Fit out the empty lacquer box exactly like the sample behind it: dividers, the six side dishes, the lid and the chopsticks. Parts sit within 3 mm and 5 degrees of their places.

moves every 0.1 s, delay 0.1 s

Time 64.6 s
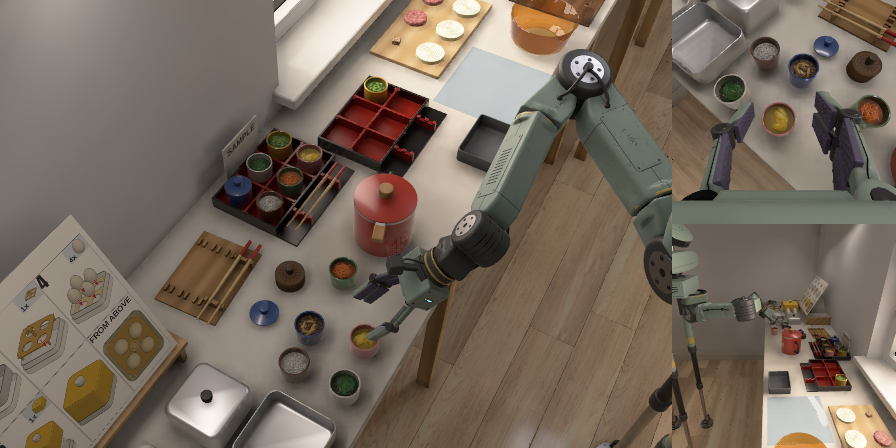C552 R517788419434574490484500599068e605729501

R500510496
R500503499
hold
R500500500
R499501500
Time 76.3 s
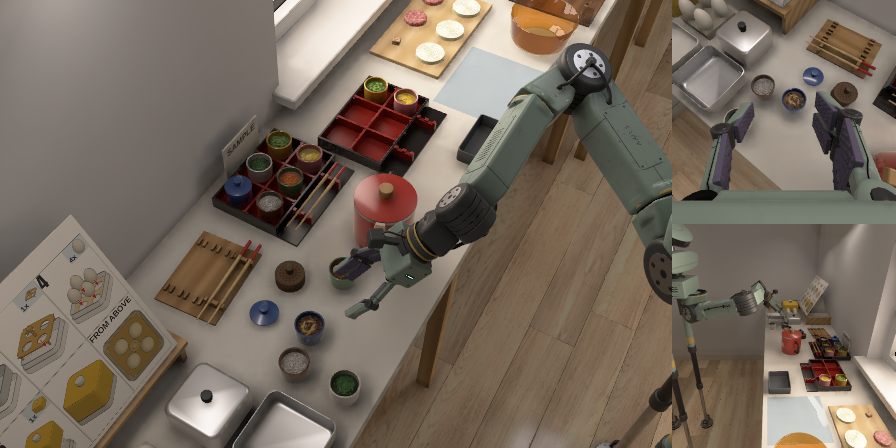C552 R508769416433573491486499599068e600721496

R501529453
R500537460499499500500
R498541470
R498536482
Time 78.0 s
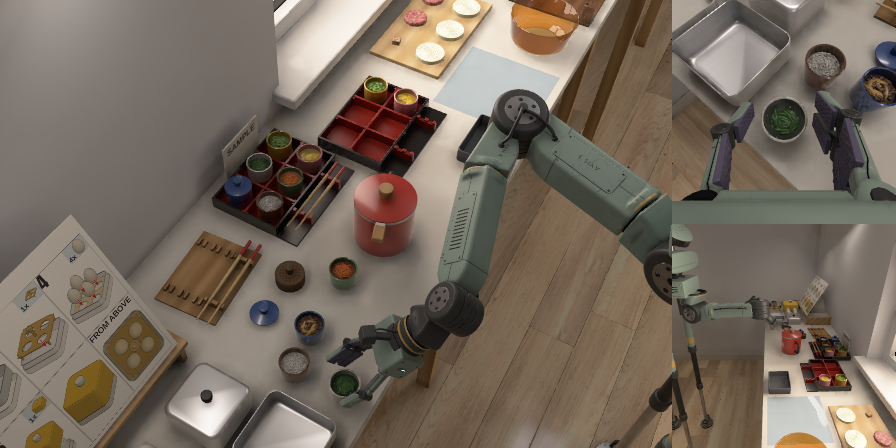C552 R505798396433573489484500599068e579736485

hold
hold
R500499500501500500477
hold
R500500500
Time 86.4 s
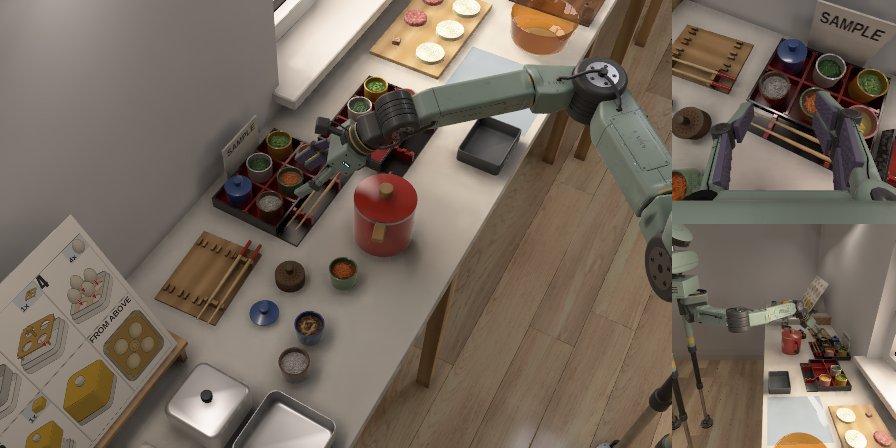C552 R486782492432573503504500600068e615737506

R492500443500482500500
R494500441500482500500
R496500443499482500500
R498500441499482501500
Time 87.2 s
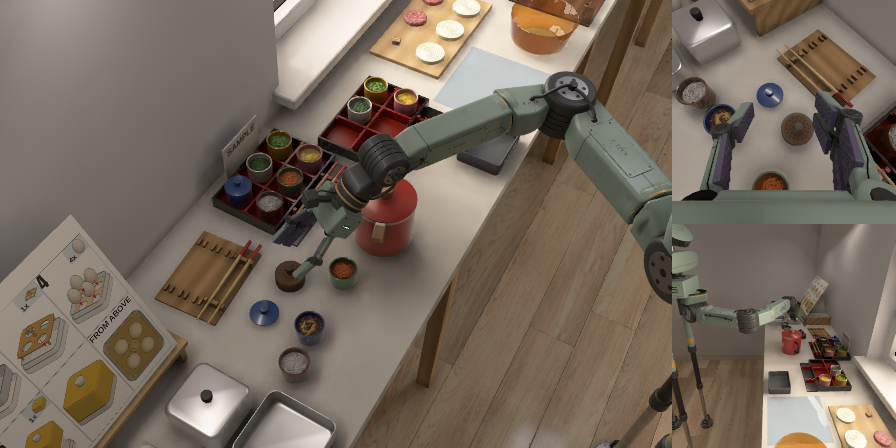C552 R483782444438572469456500590068e601741501

R506501442499485500500
R506500443499488500500
R504505448500492501500
R503513453500495501500
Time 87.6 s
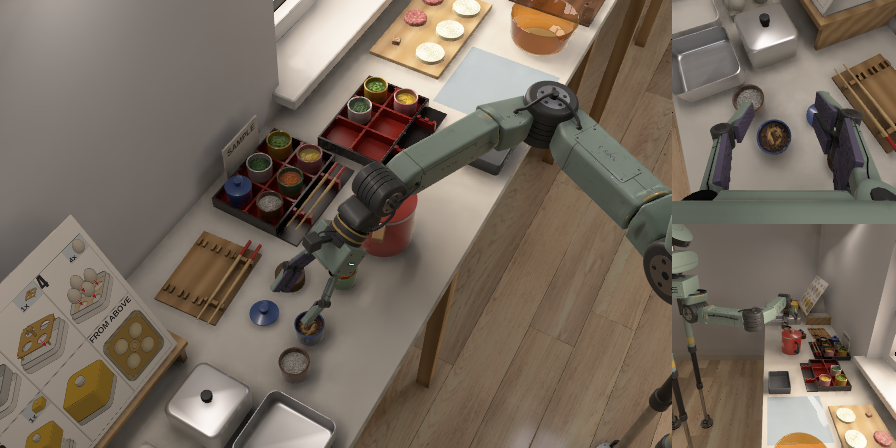C552 R485783421445572457439500579068e593742496

R501519466
R500520479
R500514492
hold
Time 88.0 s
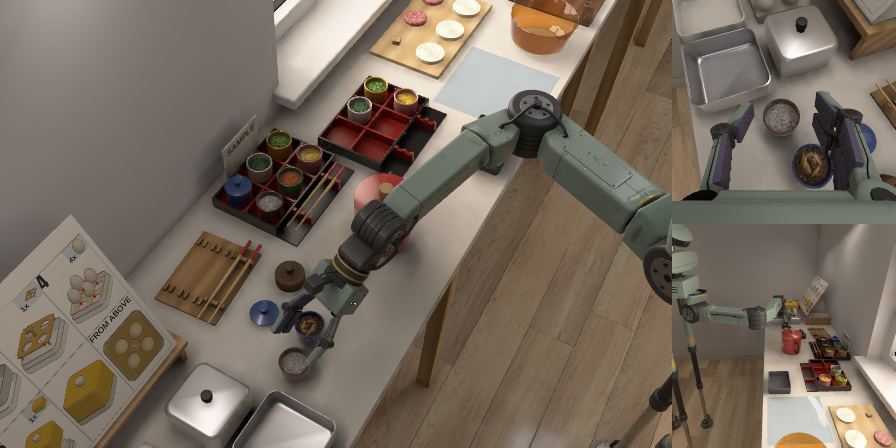C552 R485790408446572456437500578068e588745493

R500501500
hold
hold
R497505498
R495509496
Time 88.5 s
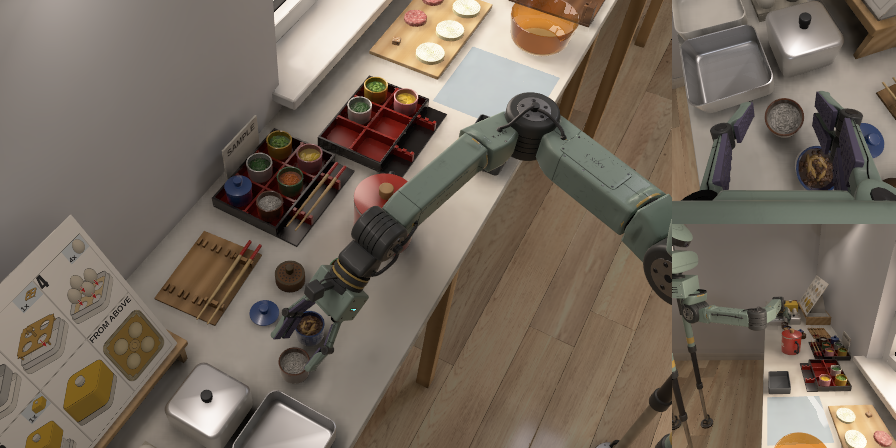C552 R485791408446571456437500578068e587745493

R495514496
R496515498
R498514499
R499512499
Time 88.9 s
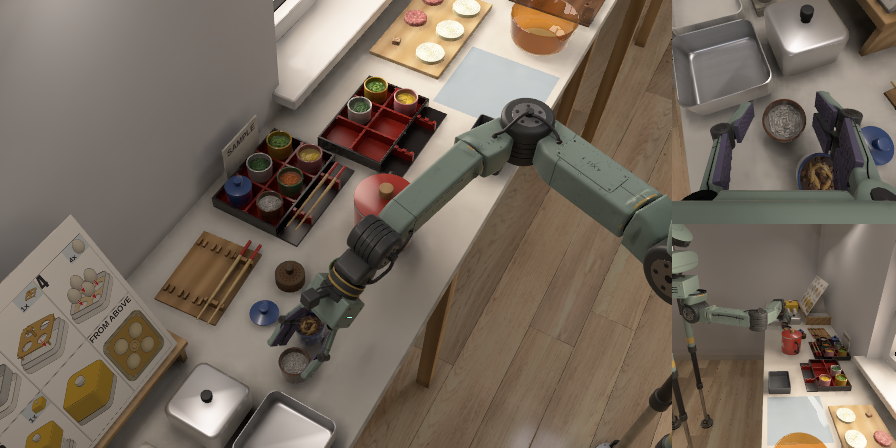C552 R483796407446572456437500578068e586748492

R500507500
hold
hold
R500500500500499499477
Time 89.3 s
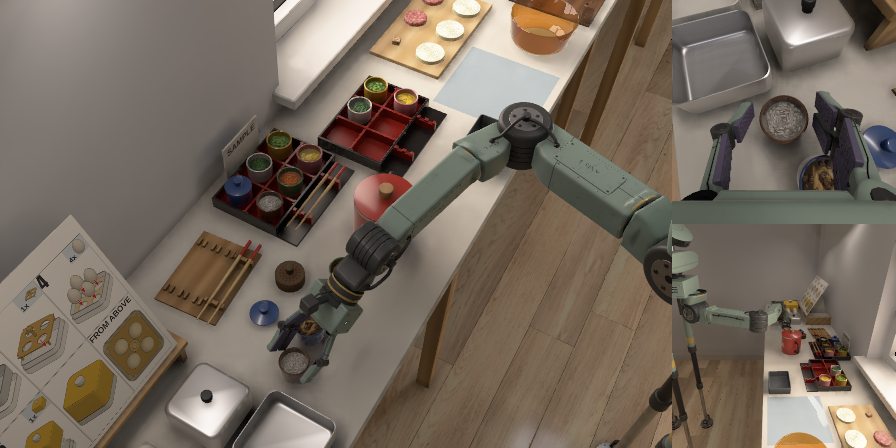C552 R483799406446571456437500578068e586749491

hold
R500500500500500500500
hold
hold
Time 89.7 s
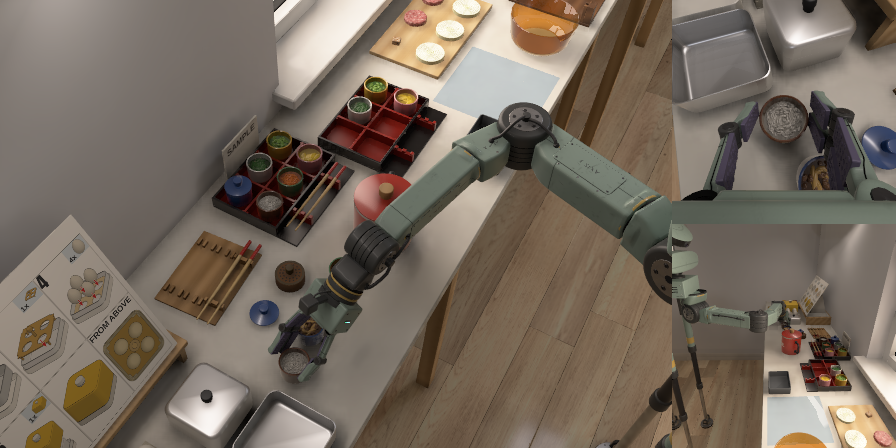C552 R483799406446572456436500577054e586749491

hold
hold
hold
R500491500
R500480500
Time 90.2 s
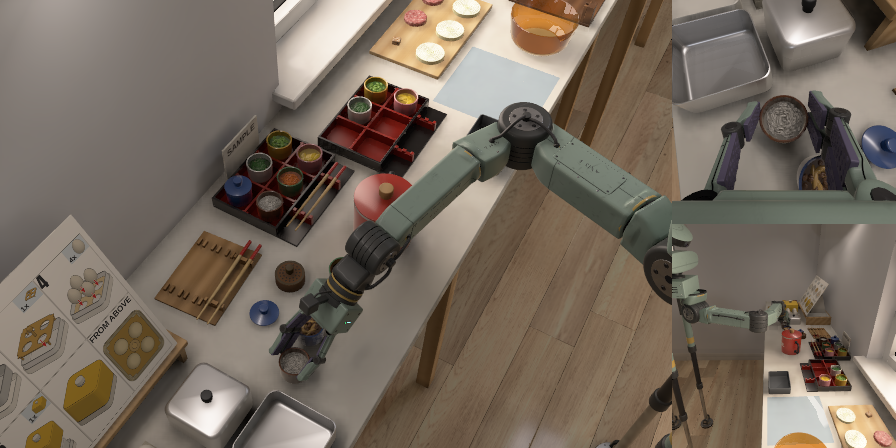C552 R483798406446572456437500577054e586749491

R500464500
R500454500
R500445500
R501442502
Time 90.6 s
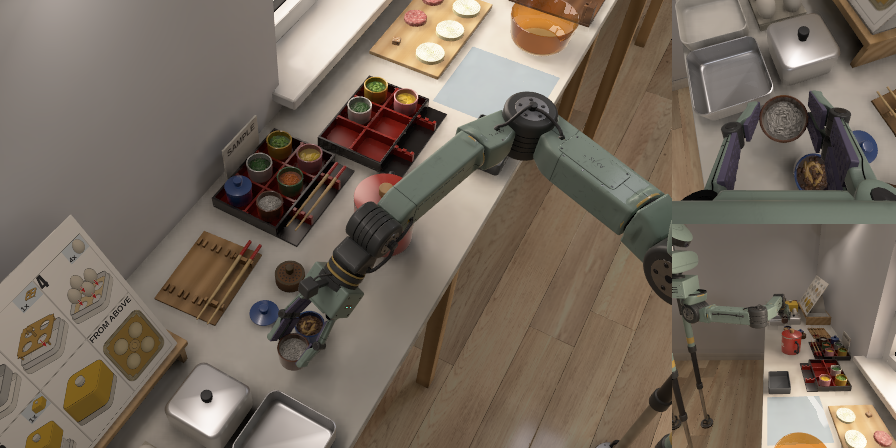C552 R483781407446572456437500577054e586740491

R503444509
R505447519
R509457533500503500500
R513471545500507500500
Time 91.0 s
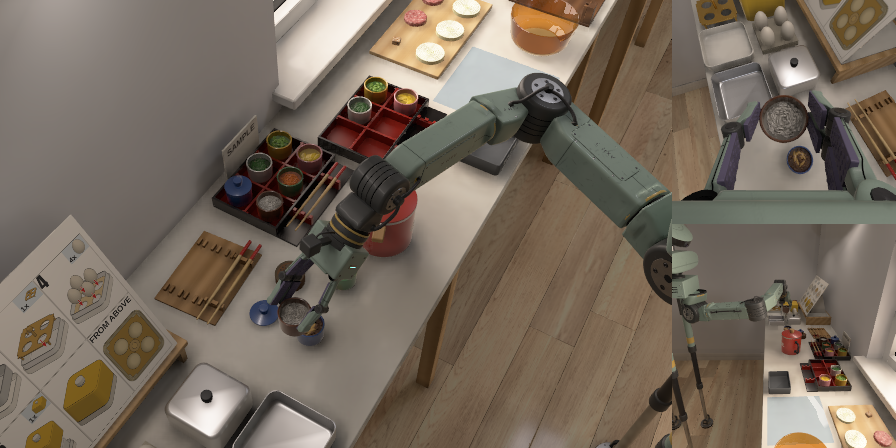C552 R486760414446572457438500578054e591731493

R515486552500512500500
R516494556500516500500
R517499557500517500500
R516500557500517500500
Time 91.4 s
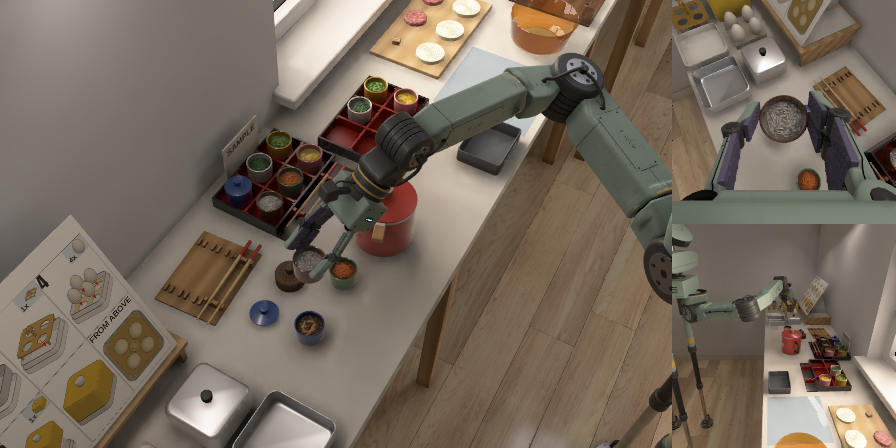C552 R492756436438572468455500589054e607727501

R516500557500518500500
R517500558500518500500
R517500557500518499500
R517500558500518499500
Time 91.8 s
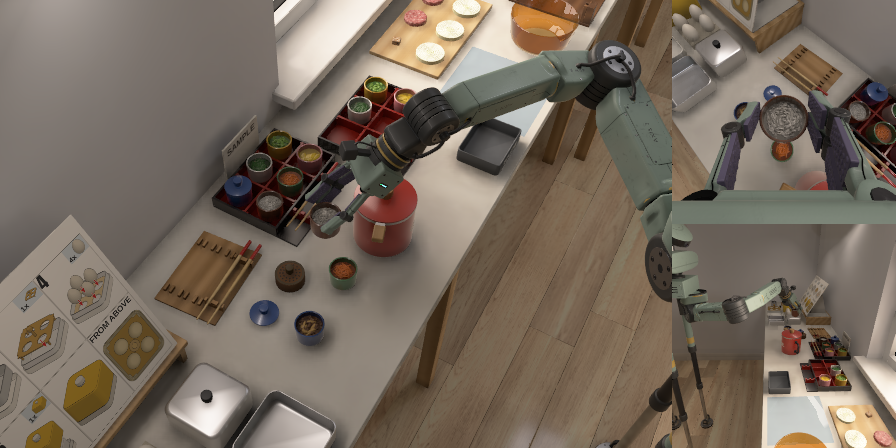C552 R499756460432572485478500598054e622725506

R517500557500518500500
R517500556500518500500
R517500557500518500500
R517500558501518500500
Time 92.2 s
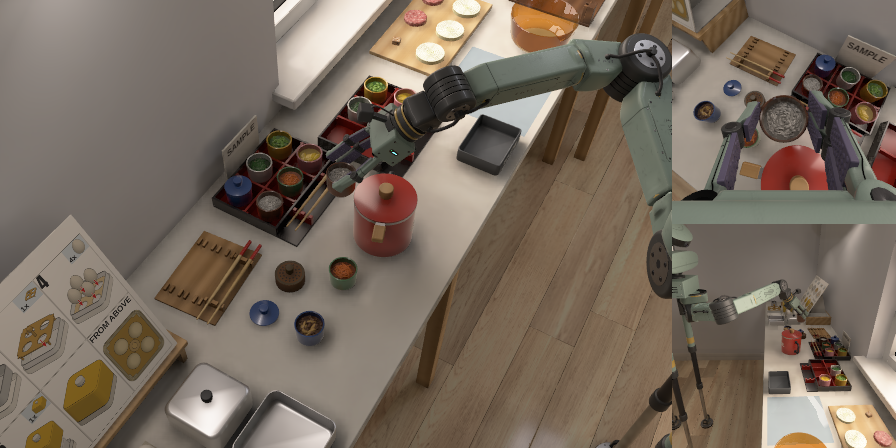C552 R506756483430572502504501600054e635723507

R517500558501518500500
R517499557500518500500e519490497
R518500557500518500500e516492497
R518500557500518500500
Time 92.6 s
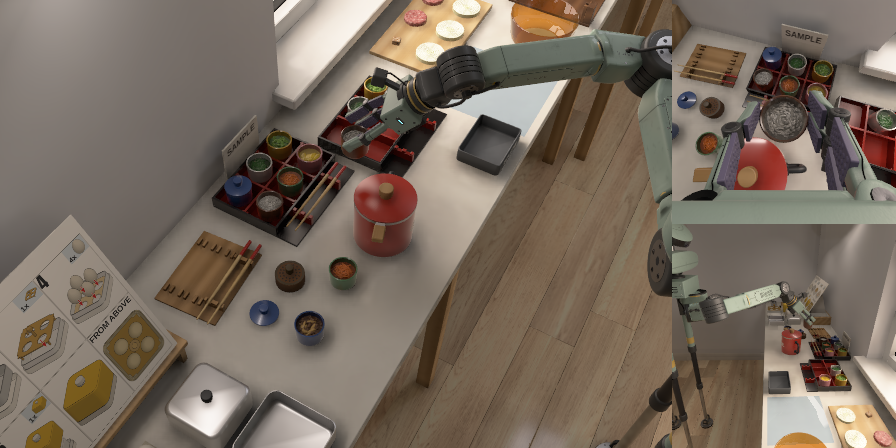C552 R513756507433572520529501596054e643720506

R517501556500517500500
R517505555501516499500
R516516552501512500500
R514528546501507500500
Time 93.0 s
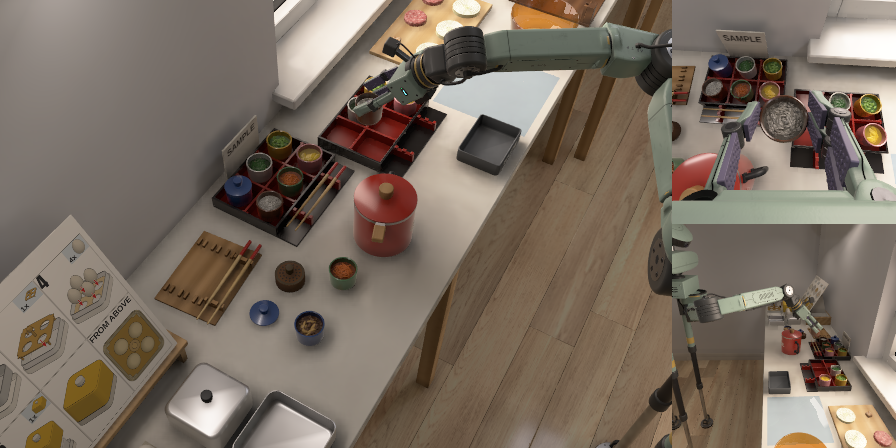C552 R520758529439572534549500587054e647721506

R510543532500503500500
R506551518
R502553507
R501549502
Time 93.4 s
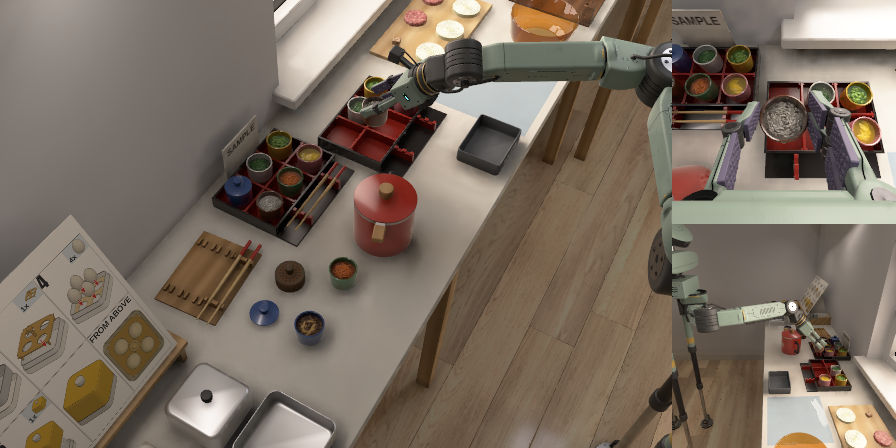C552 R523778539440572536551500586054e649731509

R500537499
R500524499
R500511499
hold
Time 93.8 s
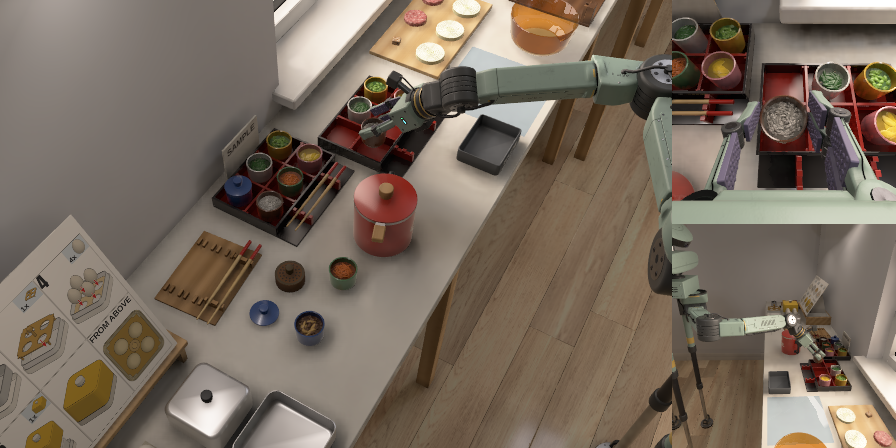C552 R522790539440572536551500586054e649738510

hold
hold
R500505500
R500512500
R500516500
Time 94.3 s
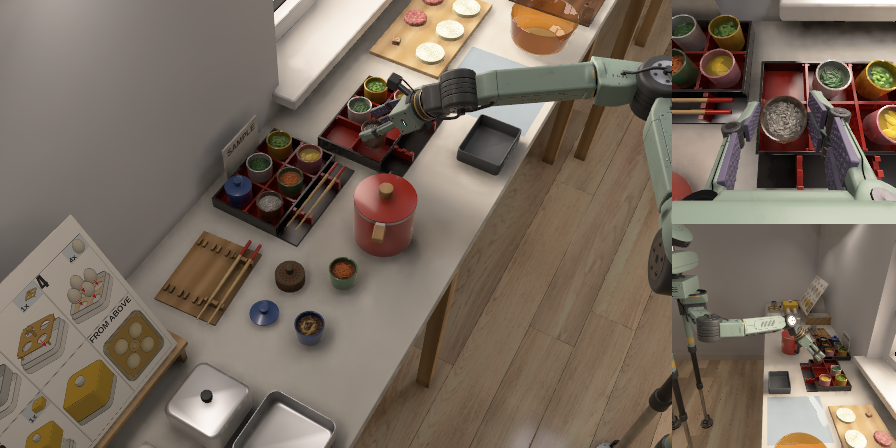C552 R523791539440572535551500586054e649739510

R500516501
R501513500
R501509500
R500504500
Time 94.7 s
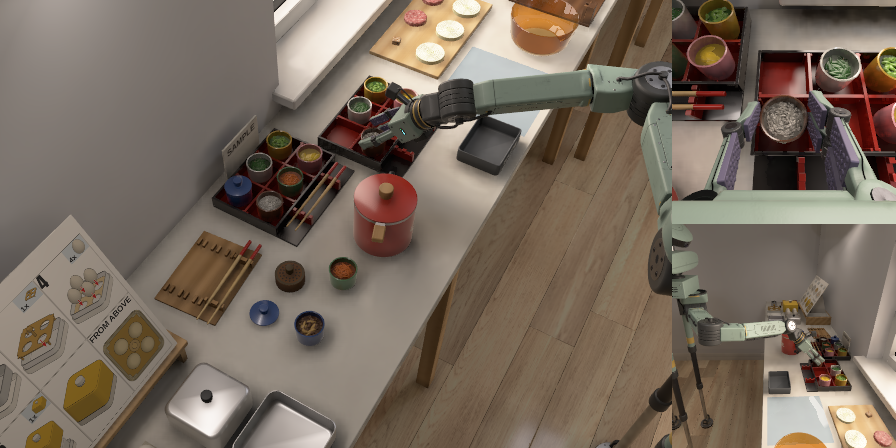C552 R523797539440572535551500586054e649742510

hold
hold
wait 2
R500501500500500500510
R500501500500500500509
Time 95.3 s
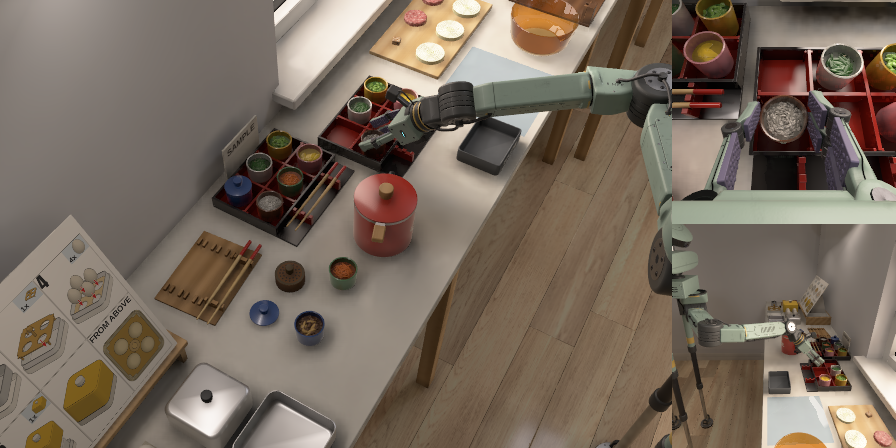C552 R523798539440572536551500586054e649743510

hold
hold
R500495500
R500488500e501488499
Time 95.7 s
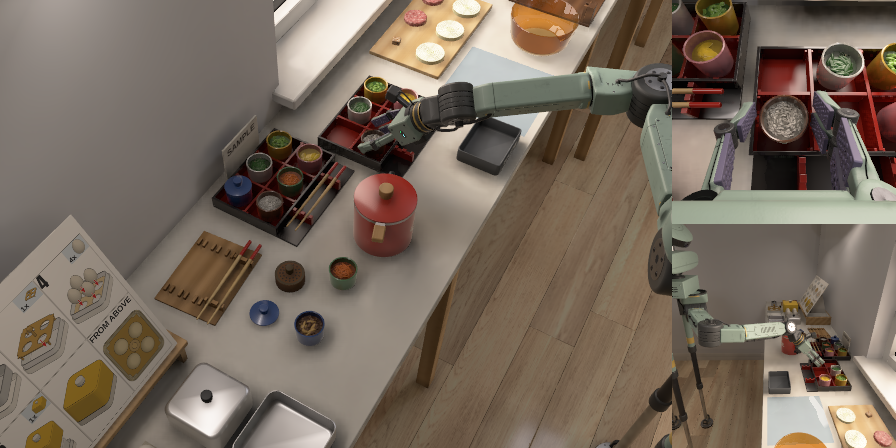C552 R523798539440572535551500586064e649742510

R499480498500500500505e500485499
R499475496
R497468491
R496461485
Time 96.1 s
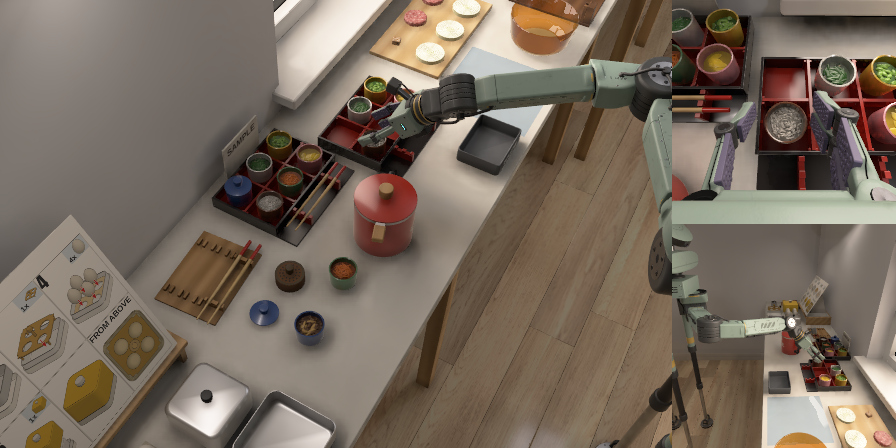C552 R522789538440572535551500586068e649736510

R493458476
R491459467
R489466459500498500500
R487476453500495500500
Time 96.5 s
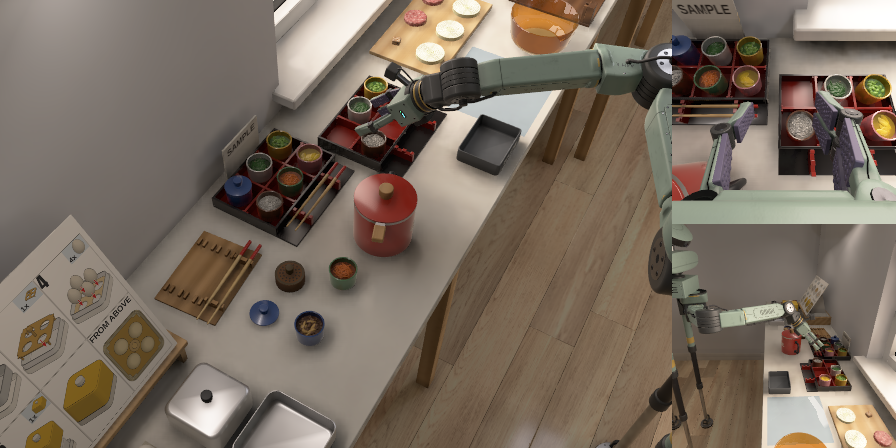C552 R520773527440572535551500586068e646726508

R486487450500493500500e487487497
R485494447500491500500e485489497
R485498446500490500500
R485500446499490500500
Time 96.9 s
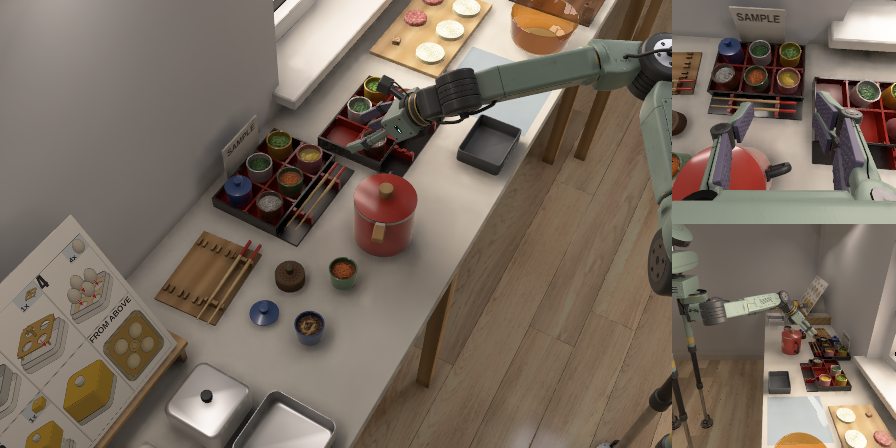C552 R515768509437572530543500590068e642723507

R485500445499490500500
R486500447500490499500
R486500445500490499500
R485501446500490500500
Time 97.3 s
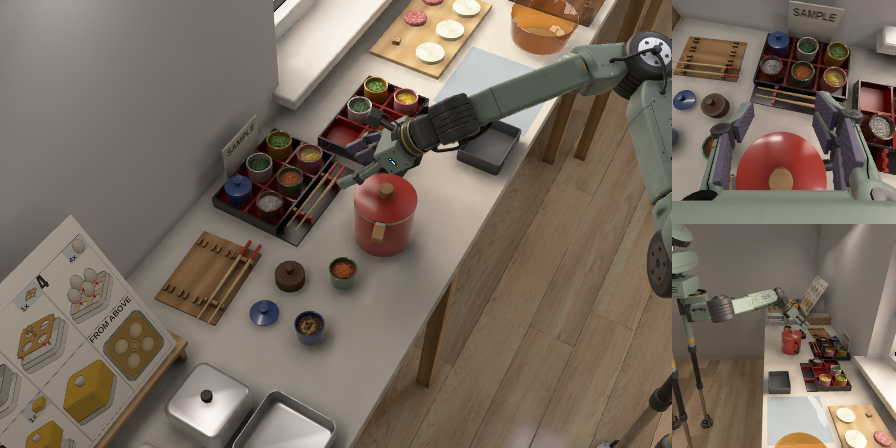C552 R508767484434572520529499596068e631721506

R485501445500490500500
R485500446500490500500
R485500445499490500500e469495491
R486500447499490500500
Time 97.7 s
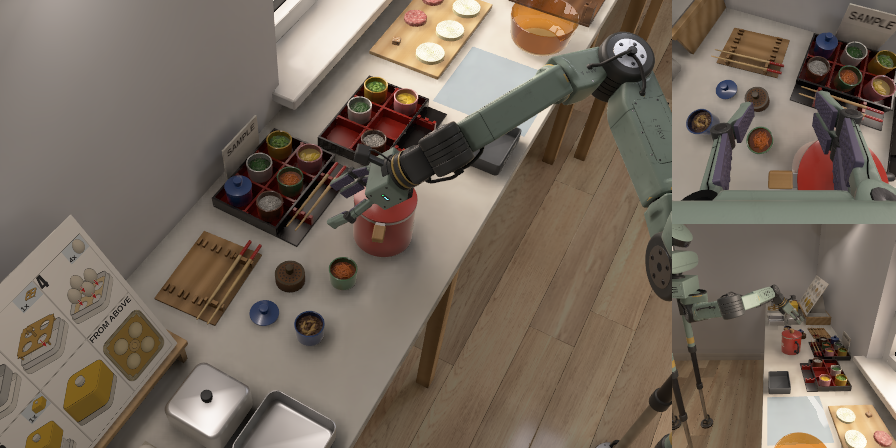C552 R502768462432572511515499599068e618720503

R486504446500490500500
R486511448500492500500
R487521451500494500500
R489529457
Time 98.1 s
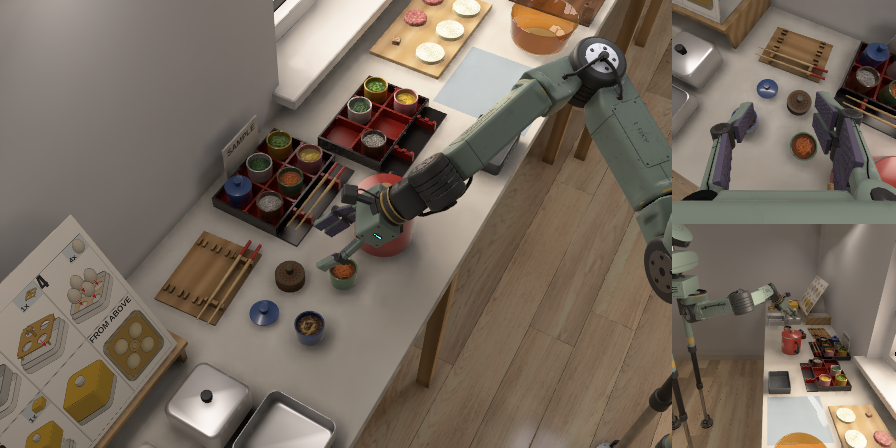C552 R496771440431572502503500600068e604721498

R491536465
R493540473
R495536482
R498527489
